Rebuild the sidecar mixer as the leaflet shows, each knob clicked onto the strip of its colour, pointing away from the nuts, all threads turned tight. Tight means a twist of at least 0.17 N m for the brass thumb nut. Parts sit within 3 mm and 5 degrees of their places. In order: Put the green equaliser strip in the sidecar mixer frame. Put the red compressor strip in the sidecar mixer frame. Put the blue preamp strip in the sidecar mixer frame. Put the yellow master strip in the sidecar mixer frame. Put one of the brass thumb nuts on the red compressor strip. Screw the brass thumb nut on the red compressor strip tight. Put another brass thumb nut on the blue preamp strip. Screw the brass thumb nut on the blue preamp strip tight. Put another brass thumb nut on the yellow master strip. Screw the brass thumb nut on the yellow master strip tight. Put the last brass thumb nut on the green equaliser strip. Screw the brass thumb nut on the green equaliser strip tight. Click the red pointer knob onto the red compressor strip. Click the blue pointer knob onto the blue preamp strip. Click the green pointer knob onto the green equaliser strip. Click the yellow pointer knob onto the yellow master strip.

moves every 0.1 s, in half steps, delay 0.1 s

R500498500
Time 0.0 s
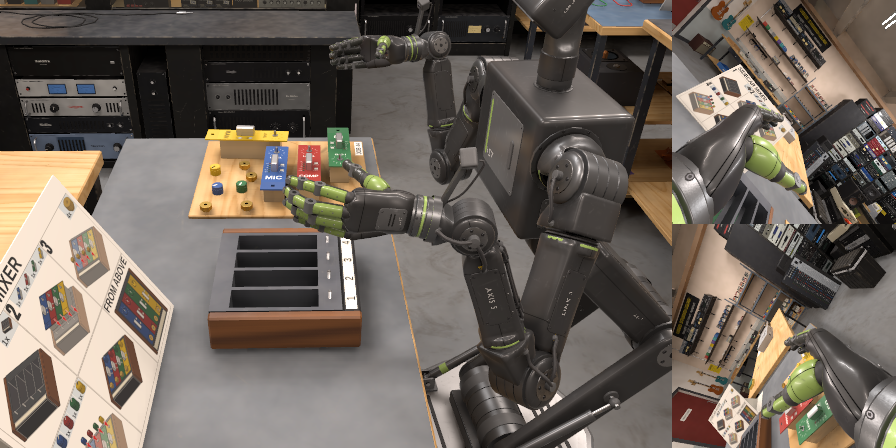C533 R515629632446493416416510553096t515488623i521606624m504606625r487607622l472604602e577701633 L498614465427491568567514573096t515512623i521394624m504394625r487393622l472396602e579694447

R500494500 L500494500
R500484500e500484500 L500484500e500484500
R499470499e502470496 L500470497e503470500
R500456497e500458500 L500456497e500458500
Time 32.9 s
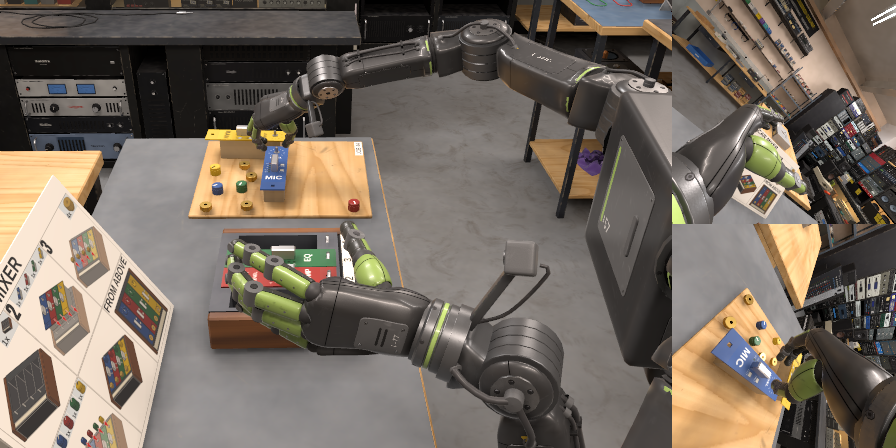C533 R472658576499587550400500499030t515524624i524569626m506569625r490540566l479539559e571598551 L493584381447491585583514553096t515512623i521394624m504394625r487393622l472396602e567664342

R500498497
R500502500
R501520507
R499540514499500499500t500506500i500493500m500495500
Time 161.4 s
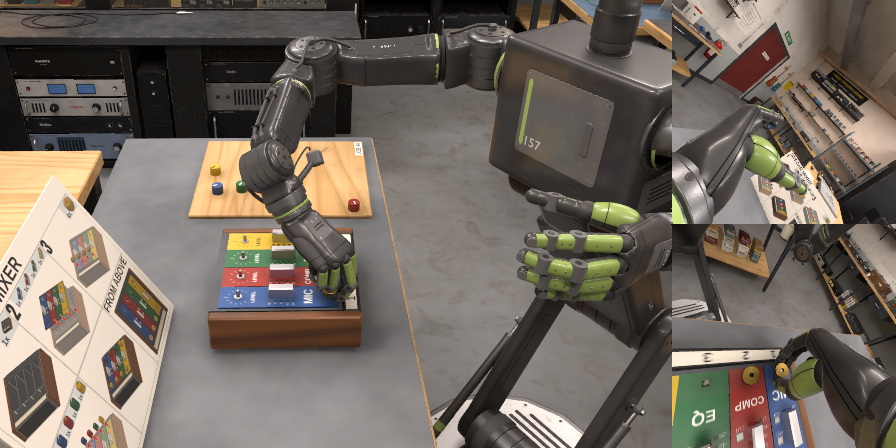C533 R501667467499600501579501438018t515530624i524563625m507564625r490540563l479539557e493605551 L551584392405491528527514595096t515512623i521394624m504394625r487393622l472396602e631664411

R503498500499586501500r500500497l500500498e503452543 Le497500500
R503498500499570501500r500500497l500500498
R501498501500560500500
R501498501500556500500t501514496m500494498r500501498l500501498e503476503
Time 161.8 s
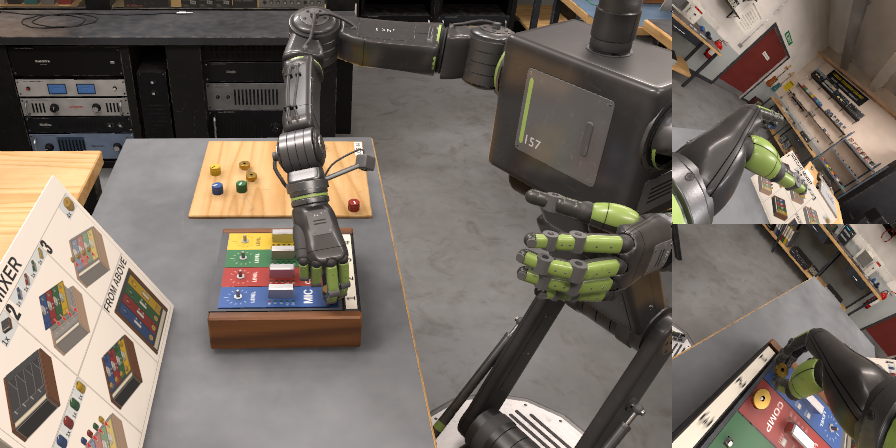C533 R501667467499600501520501402017t515531624i524563625m506564625r491540559l479540554e494594562 L551584391405491528527513595096t515512623i521394624m504394625r487393622l472396602e631664411

R503500500500558500500e500504506
R503498500500560500500e498528510
R501498501500562500500r499501499l500501498
R500500500500572500500
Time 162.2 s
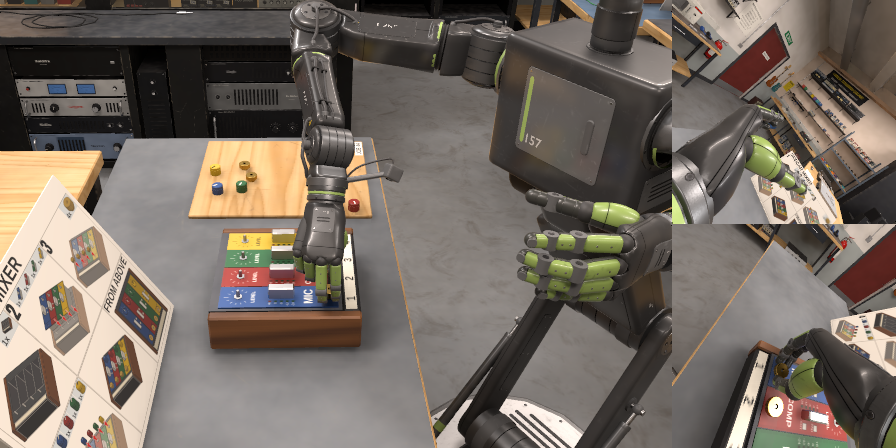C533 R501667467500600501483501401017t515531624i524562625m506564625r491541558l479541552e494595563 L551584391405491528527514595096t515512623i521394624m504394625r487393622l472396602e631664412

R500500500501584501500
R499498501501594501500r500501499e493514442
R499498501500600500500
R499500501501602501500
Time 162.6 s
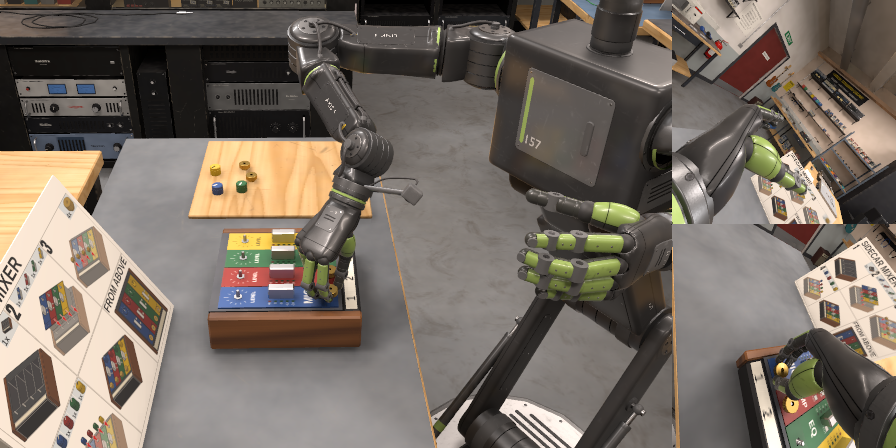C533 R501667467500600500429501429017t515531624i524563625m506564625r490542557l478542551e493600555 L551584391405491528527513595096t515512623i521394624m504394625r487393622l472396602e631664411

R499498501501602501500e508518401
R497498503501604501500e512510406
R498500504503604500500e518486406
R498498504503588500500t501507498i499498499m500497499e521464422
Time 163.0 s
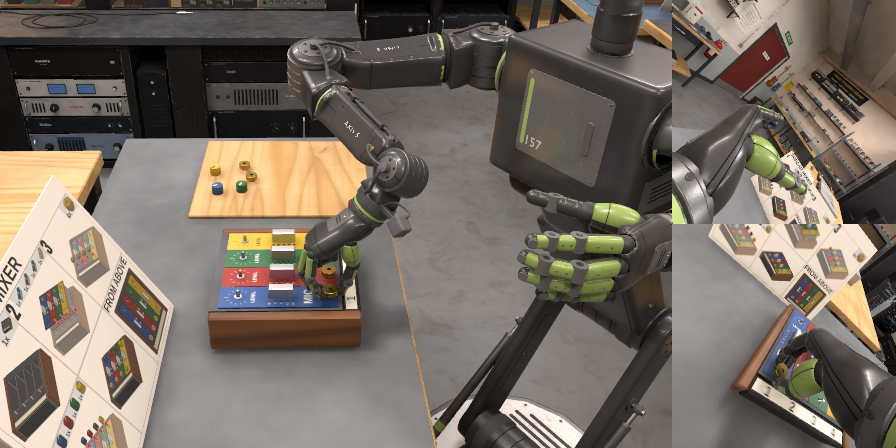C533 R501667466500600499400500508017t515530624i524562625m506563625r490542556l478542551e495603531 L551585391405491528527513595096t515512623i521394624m504394625r487393622l472396602e631664411

R498498504503564500500t500501500i500501500m500501500e519458443
R500498506500538500500t500498500i500503500m500502500e513468467
R500498506500516500500t500497500i500505500m500504500
Rt500495499i500506500m500506500r500499502l500499501
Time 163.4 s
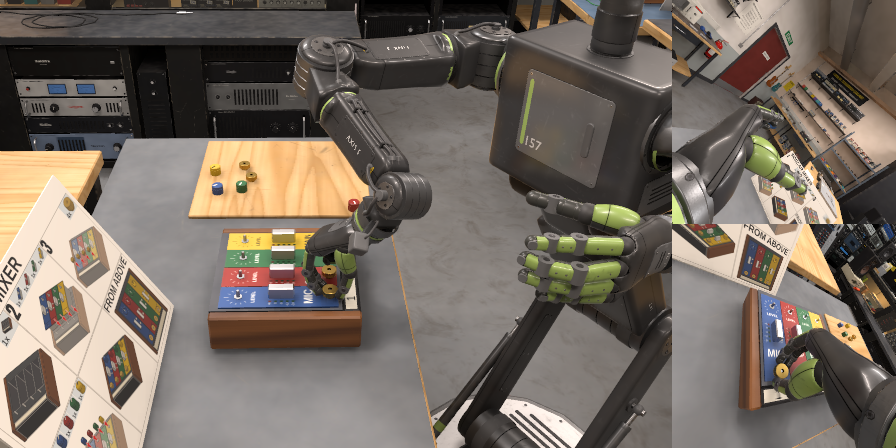C533 R501667466500600500412500547021t515528625i524564625m506565625r490542556l478542551e498596523 L551585391405491528527513595096t515512623i521394624m504394625r487393622l472396602e631664411

Rt500495499m500504500r500497503l501498505
R501498501t500496500i500503501r500499506l500499504
R503498500500490500500t500499500l501498504
R501498501500474500500m501501500r500499503l500499504
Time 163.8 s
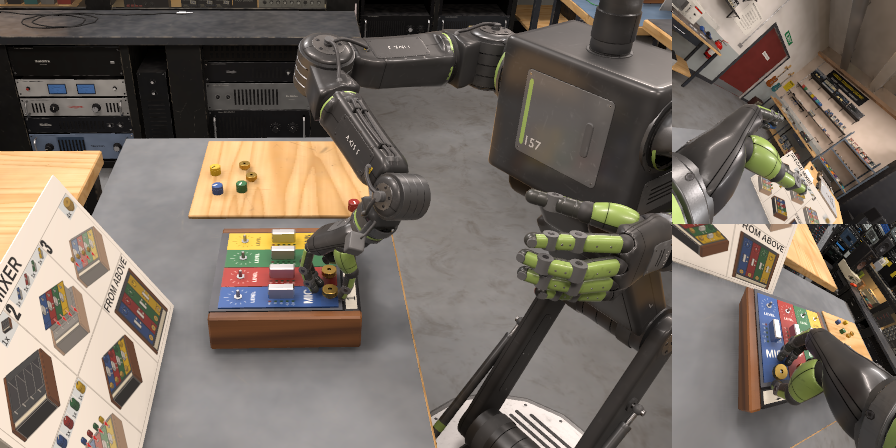C533 R501667467500600500413500548032t515523624i524570625m506570625r490540560l479540554e498596522 L551584391405491528527513595096t515512623i521394624m504394625r487393622l472396602e631664411

R500498503499450499500t500501500r500500502l501499504
R501498504499422499500r500500502l500500503e484482554
R501498504499406499500r500500502
R501498504499402499500r500500502e486478580
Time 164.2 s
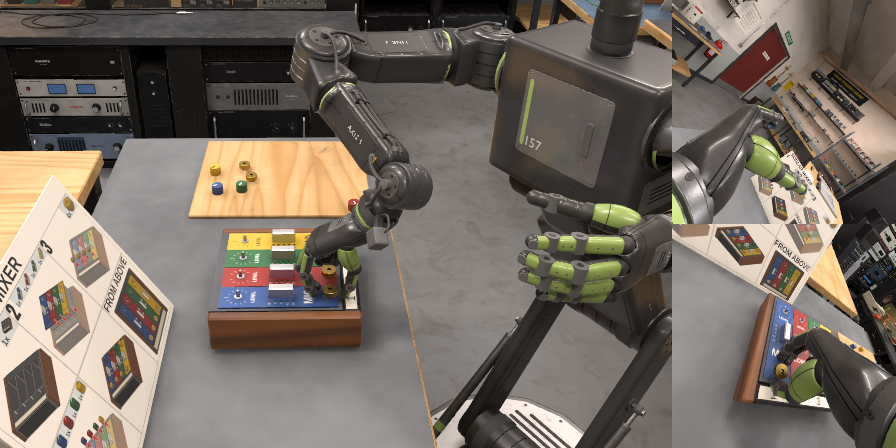C533 R501667466501600500401501513032t515523624i524570626m507571625r490540564l479539559e496594529 L551584391405491528527513595096t515512623i521394624m504394625r487393622l472396602e631664411

R501500504497402500500
R501498501497400500500e494486592
R501498501499400499500
R503498500499404499500e504482567
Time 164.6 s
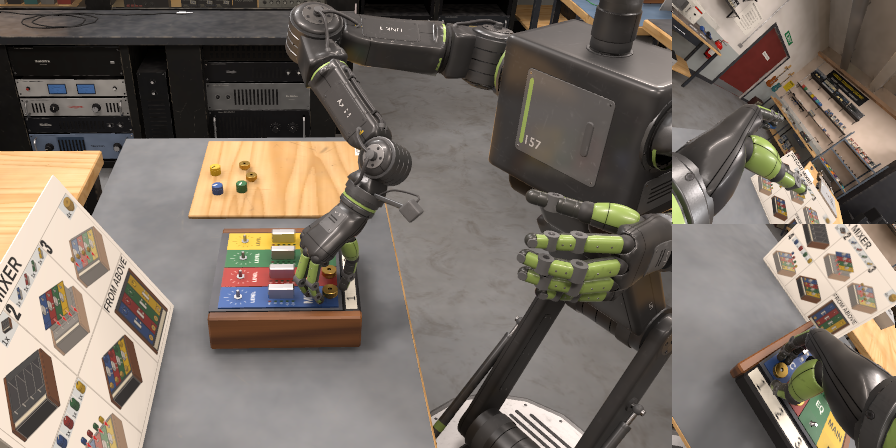C533 R501667467500600501419501442032t515523624i524570626m507571625r490540565l478539559e494590548 L551584391405491528527513595096t515512623i521394624m504394625r487393622l472396602e631664411

R501498501499416499500r500500501
R501496501499436499500e508466517
R500496500497450497500
R500498500499456499500e508464490
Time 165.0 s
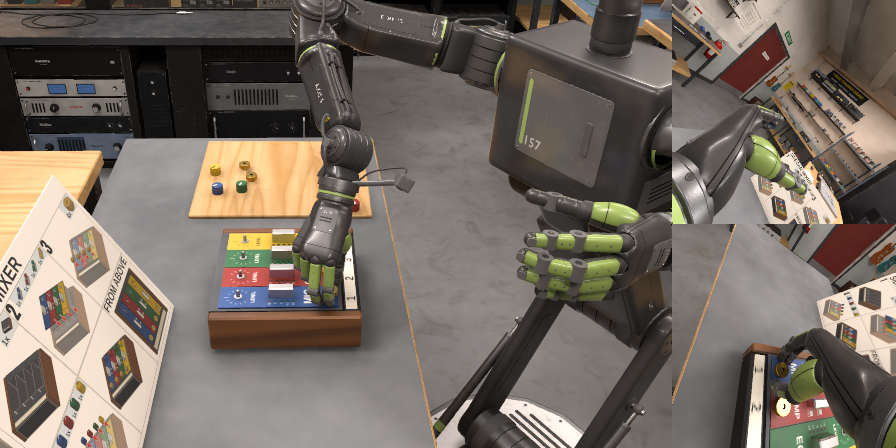C533 R501667467500600502473501404032t515523624i524570626m507571625r490540566l478539559e495583557 L550584391405491528527513595096t515512623i521394624m504394625r487393622l472396602e631664411

R500498503497456500500
R500496500497458500500e499504501
R500498500499460501500
R503500503500458500500e488566522
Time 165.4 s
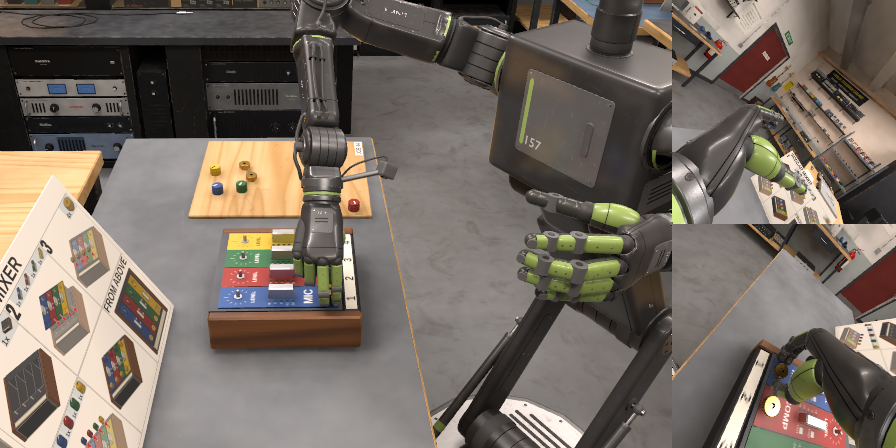C533 R501667466500600500501500400032t515523624i524570626m507571625r490540566l478539559e496580556 L551584391405491528527513595096t515512623i521394624m504394625r487393622l472396602e631664411

R501498504500458500500e489576521
R500498503500456500500t500504500i500494499m500496500e492570512
R501496501499438501500i500494499e493576495
R501498501499422501500i500495500m500496500
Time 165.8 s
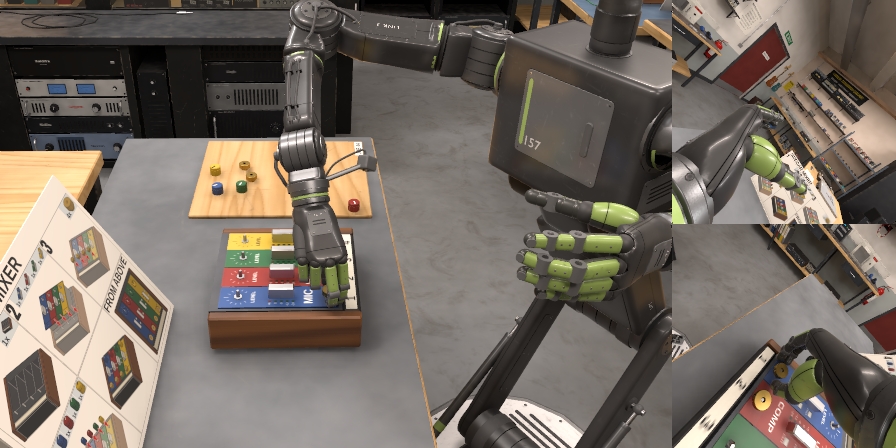C533 R501667467500600501532501405030t515524624i524569625m507570625r490540566l478539559e494594560 L550584391405491528527513595096t515512623i521394624m504394625r487393622l472396602e631664411

R500500503500410500500t500503500i500497500m500496500
R501498501500404500500t500503500i500496500m500496500e498524421
R501498501499414499500t500503500i500501500m500495500
R501498501500434500500t500503500i500501500m500501500
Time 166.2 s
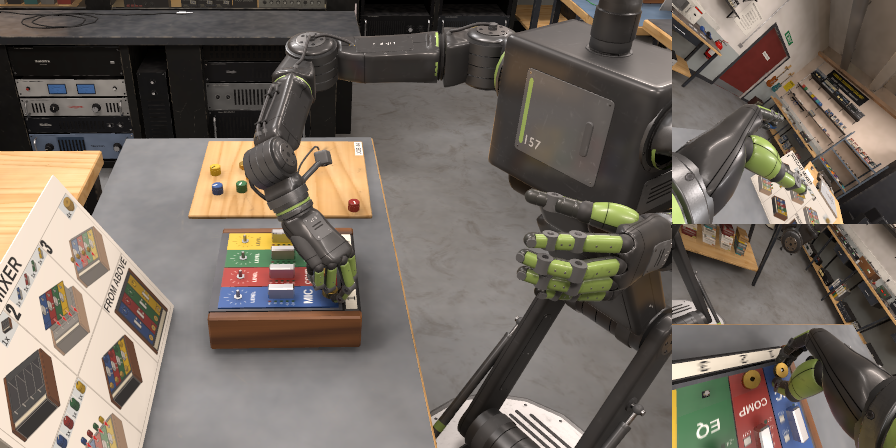C533 R501667467500600501583501444021t515528624i524564625m507565625r490540566l478539559e493605549 L550584391404491528527513595096t515512623i521394624m504394625r487393622l472396602e631664411

R501498504500490500500t500504499i499497499m500498499r500500499
R501498504501556501500t501511497i499493499m499495498r500500497l500501498e496488547
R501498504501594501500t501513496i499492498m499493497l501500497
R503498503499602501500t502514496r500500497l501501497e500472578
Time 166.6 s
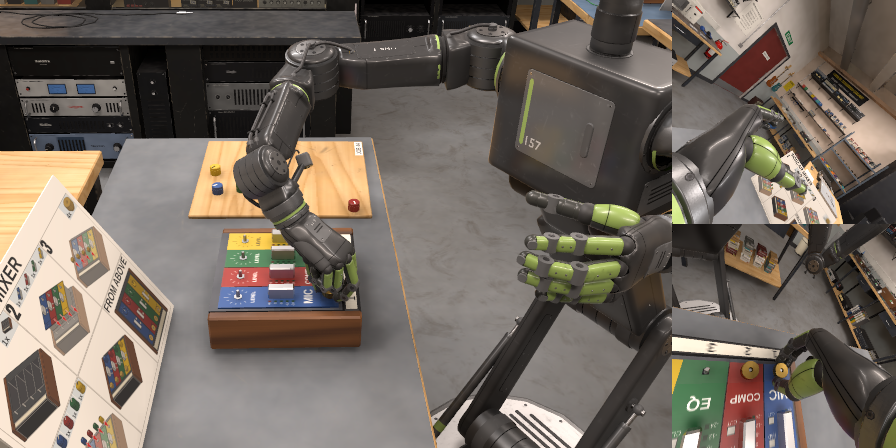C533 R501668467500600501587501451019t514529624i524563625m506564625r490540565l478539559e493605547 L551585391405491528527513595096t515512623i521394624m504394625r487393622l472396602e631664411

R503498503499592501500t503515495i499492497m500492497r500500497l501501498
R501498501500576500500t503517495i499491498m500491497r500500497l500500498
R500498500500568500500i498491497r500500497l500500498
R501498501500564500500t504517495r500500497l500500498e504454507
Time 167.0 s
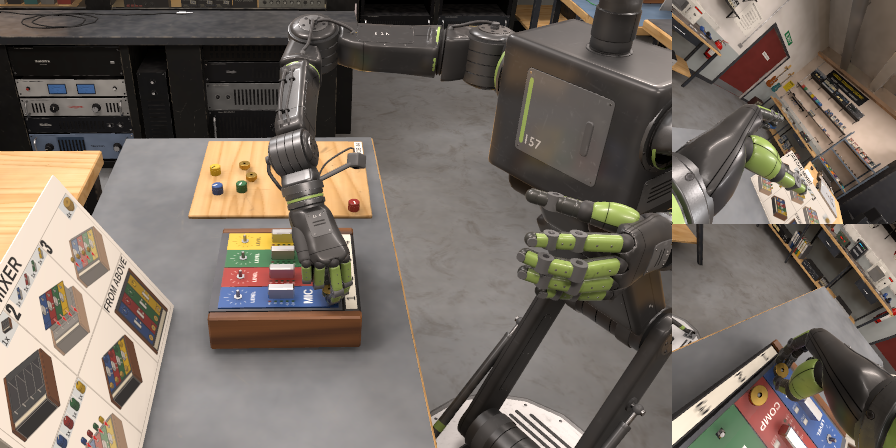C533 R501668467500600501537501407017t514531624i524562625m506564625r490540561l479540555e493599560 L551584391405491528527513595096t515512623i521394624m504394625r487393622l472396602e631664411

R503498500500558500500l500501498e504446496
R504498502500554500500r500501498l500501498
R503498503500554500500
R501500501500562500500
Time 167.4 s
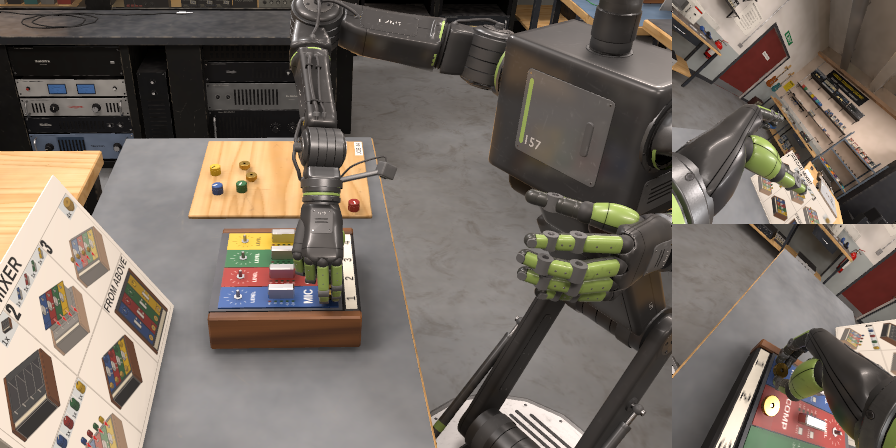C533 R501667467500600501493501400017t514531624i523562625m506563625r490540558l479541553e494589561 L551585391405491528527513595096t515512623i521394624m504394625r487393622l472396602e631664411

R501500501500572500500r499501499l500501499
R501498501501580501500
R501500501501592501500e495516437
R500500500501600501500r500501499l500500499
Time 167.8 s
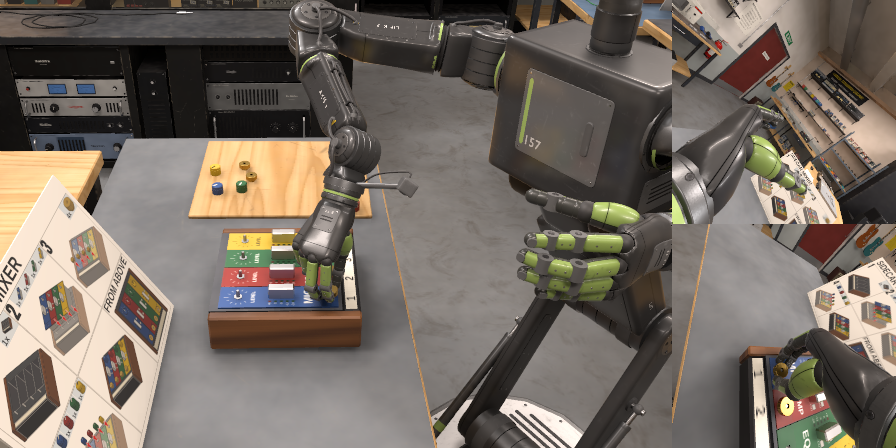C533 R501667467500600501445501417017t515531624i523563625m506563625r490541557l478542552e493594557 L551584391405491528527513595096t515512623i521394624m504394625r487393622l472396602e631664411

R499498501500604500500e502512409
R499498501500604500500
R499498501503604500500
R500498503503604500500t502513496i499494498m500495498r500501500e517522412 Le499500499
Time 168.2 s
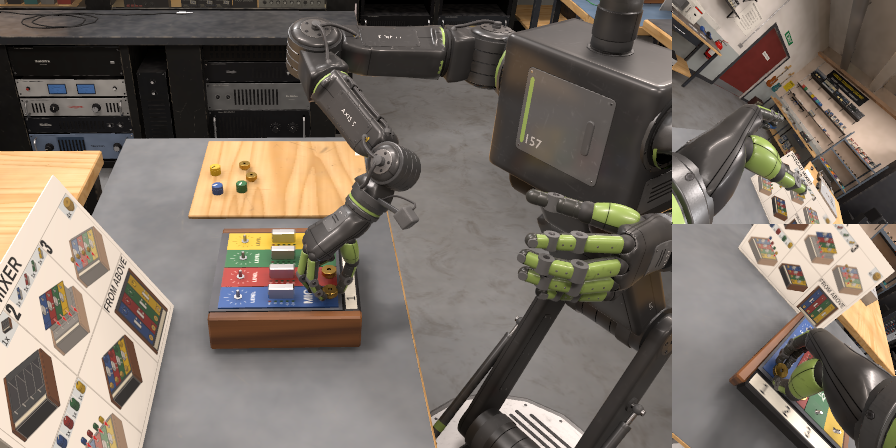C533 R501667466501600499402500478017t515530624i523562625m506562625r490542556l478542551e494597539 L551584391404491528527513595096t515512623i521394624m504394625r487393622l472396602e631664412

R500498503503606500500t501505499i500498500m500498500e521512419 Le497500497
R500498503503596500500t501499500i500502500m500501500r500499500
R501498504503554500500t502497500i500504500m500503500r500499500
R501498504501502499500t503496500i500506500m500505499
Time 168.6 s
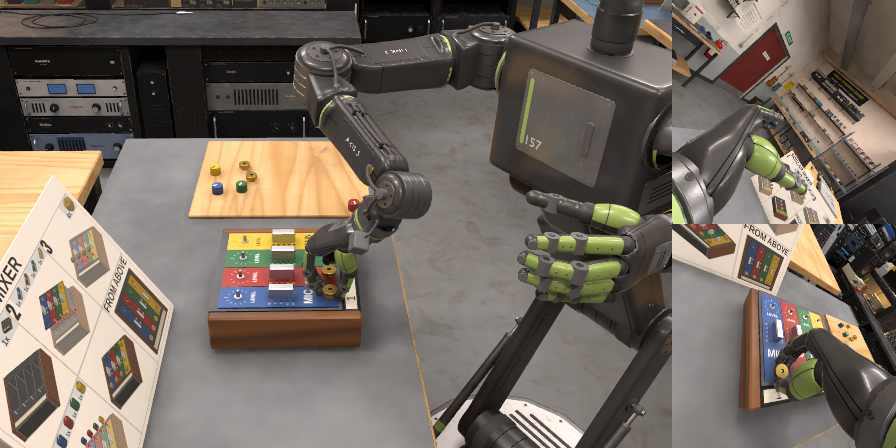C533 R501667466500600500414500552019t512529624i524562625m506564626r490542556l478542551e498601523 L551585391404491528527513595096t515512623i521394624m504394625r487393622l472396602e631664411

R501498504499456499500t502494500i500507501m500507500r500499504l501498504e492482524
R501498504499426499500t501496500m500505500l500499503
R501498504500412500500t500498500i500503500r500499507l501498505
R501498501500410500500l500499503e485476564
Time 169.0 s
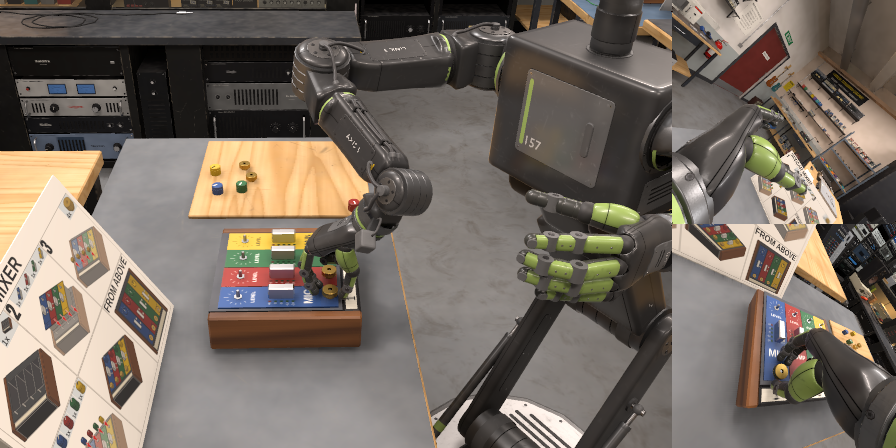C533 R501667466500600500404500529032t515523624i524570626m506570625r490541559l478540553e496599527 L551584391405491528527513595096t515512623i521394624m504394625r487393622l472396602e631664411

R501500501499412499500r500500504
R501498501499412499500r500500502l500500502e489484580
R501498504499410499500r500500502
R503498503499414499500e497488578
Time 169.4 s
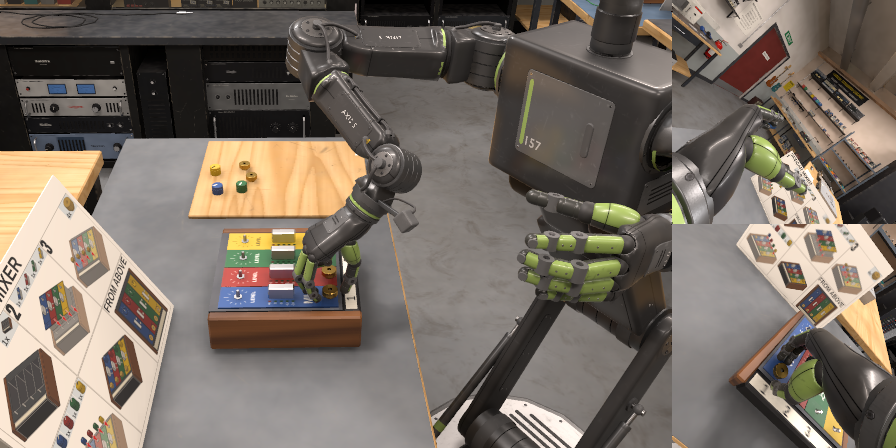C533 R501667466500600501407501463033t515523624i524571625m506571625r490540565l478539557e493594543 L551584391405491528527513595096t515512623i521394624m504394625r487393622l472396602e631664411

R503500503497434500500l500500502
R500496500497456500500
R500498500499478499500
Rl501500501
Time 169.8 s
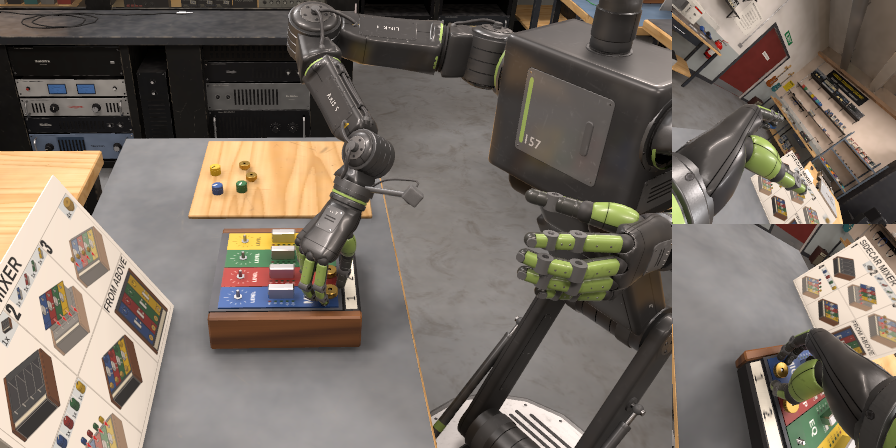C533 R501667467500600501438500422033t515523624i524571625m506571625r490540566l478539559e493593555 L551584392405491528527513595096t515512623i521394624m504394625r487393622l472396602e631664411

hold
hold
R503496503
R503494503t500504500i500496500m500496500
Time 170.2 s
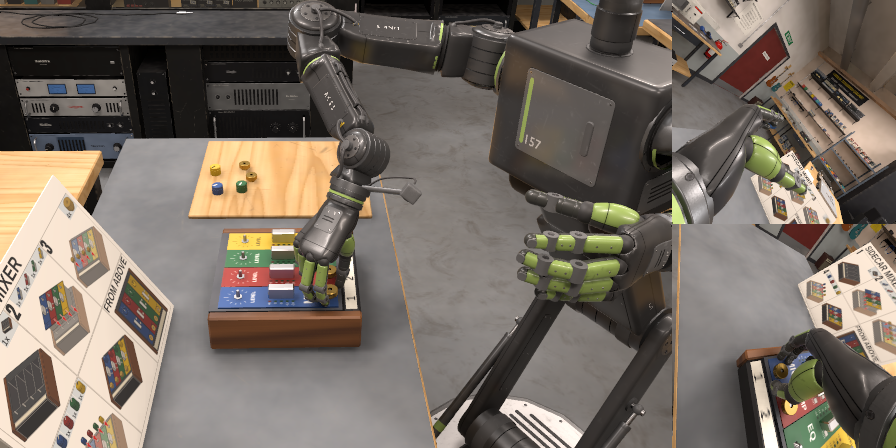C533 R501667467500600500440500420033t515523624i524571625m506571625r490540566l479539560e493593556 L551584391405491528527513595096t515512623i521394624m504394625r487393622l472396602e631664411

hold
R501496501t500504500i500496500m500495500
Rt500504500i500496500m500495500
Ri500496500m500496500
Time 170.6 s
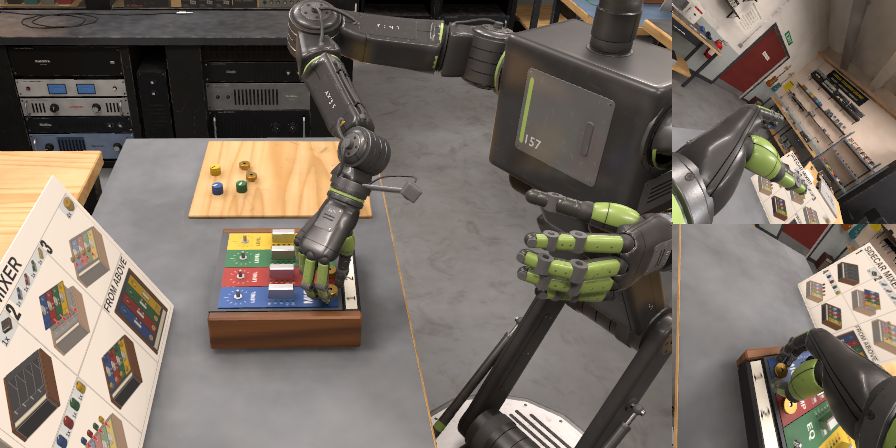C533 R501667467500600500440500420024t515527624i524566625m506566625r490540566l479539560e493592556 L551584391405491528527513595096t515512623i521394624m504394625r487393622l472396602e631664411

Rt500503500i500496500m501500500
Rt500504500i500495500m500501500
Rt500504499i500498499m500497499
Rt501513496i499494498m499491497r500500498l500500498
Rt501515495i498493497r500500497
R501498501500504500500t501517495i498491498m500491497l501500497
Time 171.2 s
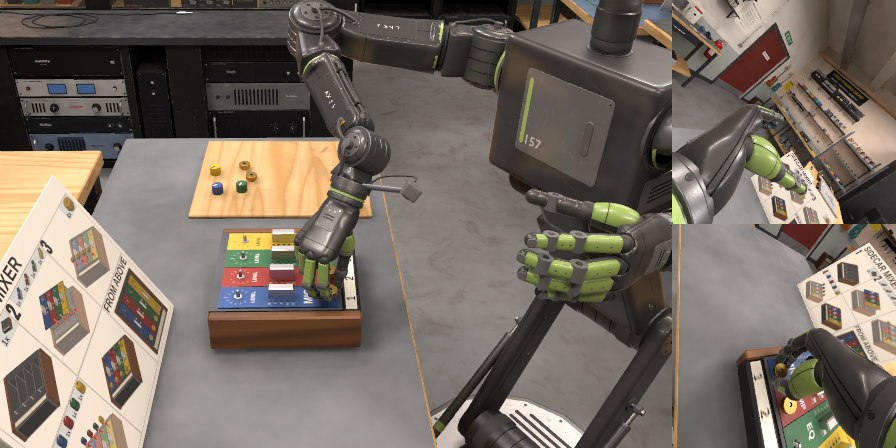C533 R501667467500600500440500420018t516531624i524563625m506564625r490540565l479539559e493592556 L551584391405491528527513595096t515512623i521394624m504394625r487393622l472396602e631664411

R501498501500528500500t501517494i498491497r500500497
R501498501500556500500t501518494i499490497m500491497r500500497l501500497e498502456
R500498503501568501500m499490496r500500497
R500498503501568501500t504518494r500500497l500500498
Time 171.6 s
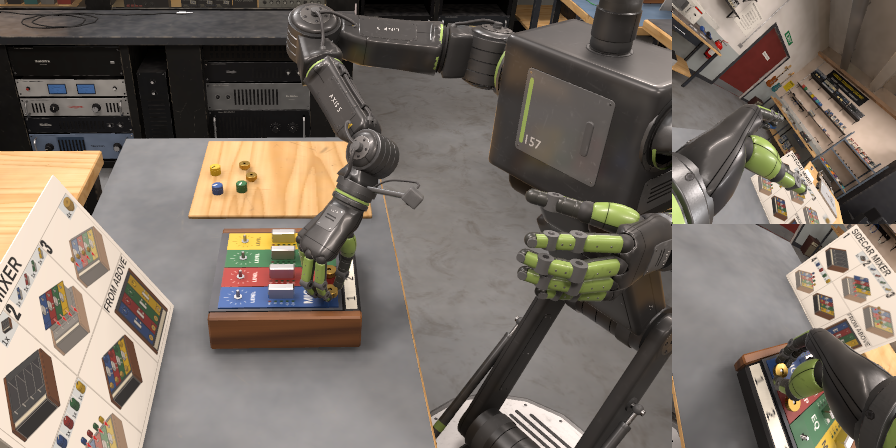C533 R501667466501600500424500435017t513531624i524562625m507564625r490540562l479539556e493593551 L551584391405491528527513595096t515512623i521394624m504394625r487393622l472396602e631664411

R500498503500568500500t506520493i498490497m499488495r500500497l500500498e505508437
R498498504500570500500t508523491i498490496m499487494l500500498
R498498504501570501500t509526490i497488496m499486494r500501498l500501498
R498498504503564500500
